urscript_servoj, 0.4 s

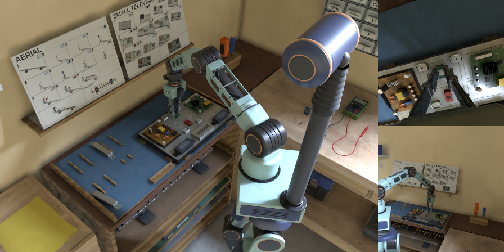R joints 47 66 -9 65 12 50 -25, 424 -497 57, 1 0 -100, -55 -84 0, 21. Torso joints 440. Base. Camera 173 936 1299, 9 -73 -68, -99 -14 1
servoj([0.8158, 1.1436, -0.1656, 1.1280, 0.2029, 0.8755, -0.4321])
rq_move(216)
set_torso([0.440])
set_base([0.000, 0.000, 0.0000])

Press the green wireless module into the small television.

servoj([0.8195, 1.1924, -0.1625, 1.0901, 0.2044, 0.8680, -0.4300])
rq_move(255)
set_base([0.000, 0.000, 0.0002])
